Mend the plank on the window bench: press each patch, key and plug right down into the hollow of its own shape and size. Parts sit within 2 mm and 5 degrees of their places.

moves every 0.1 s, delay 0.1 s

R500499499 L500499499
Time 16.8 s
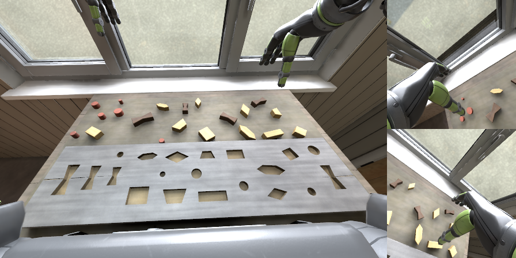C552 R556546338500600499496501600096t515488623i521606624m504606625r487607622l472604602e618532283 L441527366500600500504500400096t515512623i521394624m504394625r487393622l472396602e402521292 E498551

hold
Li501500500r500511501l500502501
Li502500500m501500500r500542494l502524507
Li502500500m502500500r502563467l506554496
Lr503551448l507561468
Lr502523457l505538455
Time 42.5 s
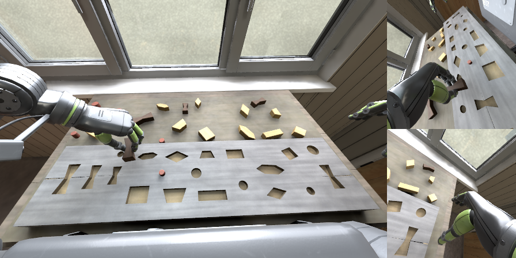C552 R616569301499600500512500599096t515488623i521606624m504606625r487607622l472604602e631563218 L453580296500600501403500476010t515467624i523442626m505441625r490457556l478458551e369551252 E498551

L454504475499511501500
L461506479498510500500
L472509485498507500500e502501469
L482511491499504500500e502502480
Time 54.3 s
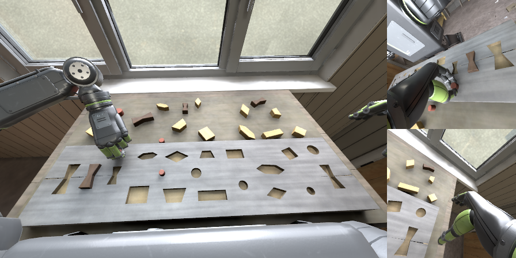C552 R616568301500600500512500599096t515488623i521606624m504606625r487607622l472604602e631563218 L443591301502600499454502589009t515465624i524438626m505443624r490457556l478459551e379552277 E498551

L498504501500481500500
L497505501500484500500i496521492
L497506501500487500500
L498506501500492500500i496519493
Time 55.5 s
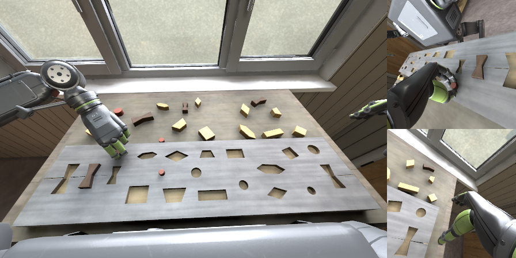C552 R616568301500600500512500599096t515488623i521606624m504606625r487607622l472604602e632563218 L442590301502600499428502569013t513466624i525435626m505441624r490457556l478459551e375551269 E498551

L503487498t501506501m501494501r500501504l500501503
L506491495499500499500i499500500r500502507l501502506
L509496492497500497500r500501504l500501504
L510500490497500497500r500499503
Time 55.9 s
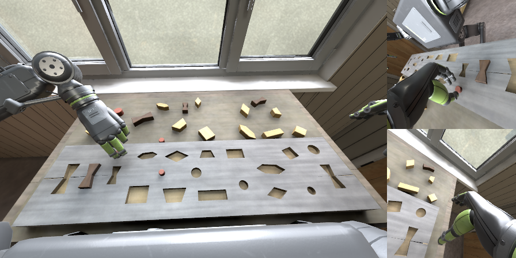C552 R616568301500600500512500599096t515488623i521606624m504606625r487607622l472604602e632563218 L444586299503600498428504569025t514473625i524432625m506434625r490459562l478460556e375549270 E498551

L506503493r500500502l500500502
L501505498r500500502
L499506501500500499500
L498506502r500501501l501500501
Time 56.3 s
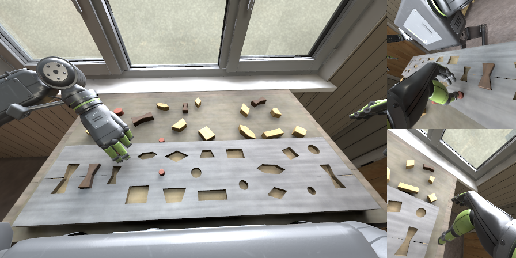C552 R616568301500600500512500599096t515488623i521606624m504606625r487607622l472604602e632563218 L447587297505600496428507569025t514473625i524433625m506434625r490459564l478460558e375550270 E498551

L497507501t501500500r500501501
L497510501
L497512501r500500501l500501501
L497514501t501503501r500500501
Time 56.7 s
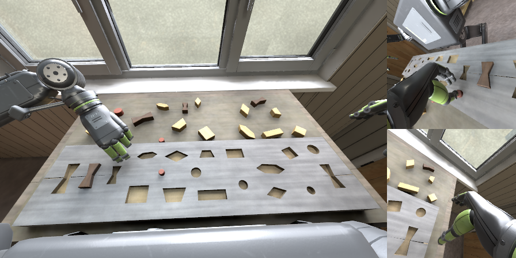C552 R616568301499600500512500599096t515488623i521606624m504606625r487607622l472604602e631563219 L446588298505600497428506569022t514470623i524433625m506434625r490460565l479460559e374551269 E498551

L497514501
Lt501506502
hold
Lt502509503
L499511500t502516503i500494500m500494500
L499498500t502518503
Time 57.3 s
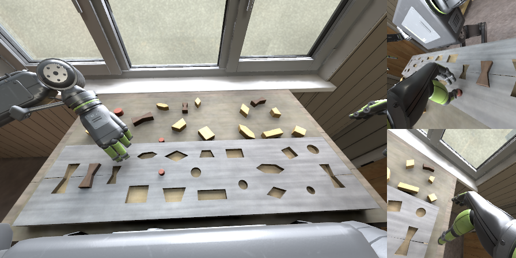C552 R616568301499600500512500599096t515488623i521606624m504606625r487607622l472604602e631563219 L445588298505600498428505569019t514468623i524433625m506434625r490460566l478461560e374551269 E498551

L498484503498501500500t502520503e502493504
L500477518501503502500t501511501e510488518
L503478535504507504500t499498499e520487533
L504488550503510503500t499493499e528490541
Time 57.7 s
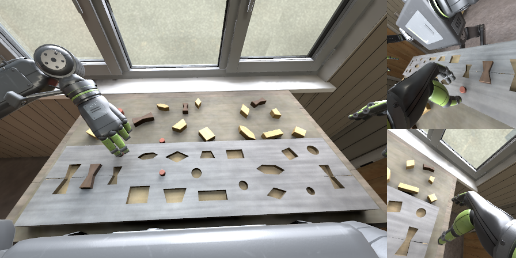C552 R616569301500600500512500599096t515488623i521606624m504606625r487607622l472604602e632563218 L446582303503600498430503572044t516487626i524427625m506428625r490460566l478461560e377549273 E498551

L503496559501511502500t499493499e534492543
L502501562500512501500
L502503560500511500500
L502510551501510500500e540497533
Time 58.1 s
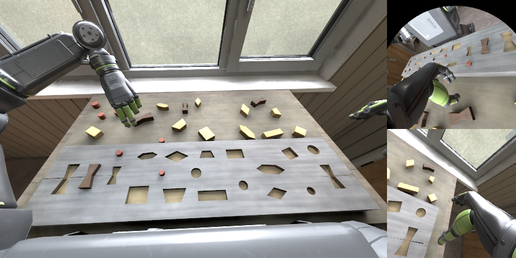C552 R616568301500600500512500599096t515488623i521606624m504606625r487607622l472604602e631563218 L447580325500600499442501581037t515480625i524427625m506428625r490460566l478461560e391545291 E498551

L501515541501509500500e535494524
L500518526e523499515
L499518513502502500500
L498514504
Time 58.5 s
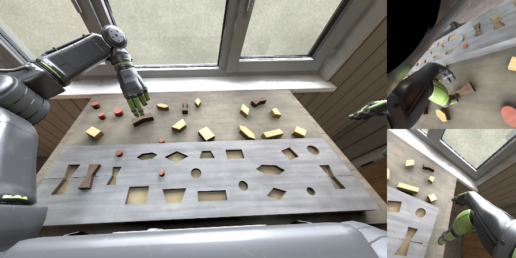C552 R616569301499600500512500599096t515488623i521606624m504606625r487607622l472604602e631563218 L448587343501600499452501588036t515479625i524427625m506428625r490460566l478461560e405545302 E498551

L498508500
L499503500
hold
hold
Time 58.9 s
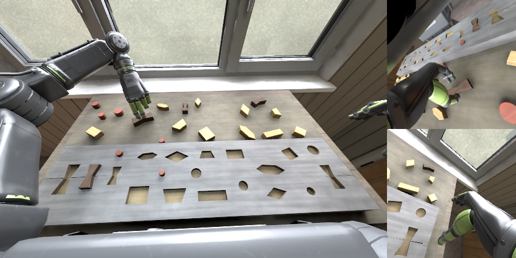C552 R616568301500600500512500599096t515488623i521606624m504606625r487607622l472604602e631563218 L448590344501600500452500588036t515479625i524427625m506428625r490460566l478461560e406547302 E498551

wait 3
L499499499
L499499498
hold
hold
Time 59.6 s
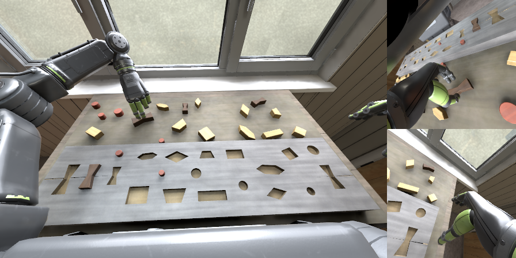C552 R616569301499600500512500599096t515488623i521606624m504606625r487607622l472604602e631563218 L448590344501600501452500588036t515479625i524427625m506428625r490460566l478461560e406547302 E498551

hold
L499506500t500495500i500505500m500505500
L499512501500498500500
L499515501t500495500i500505500m500505500
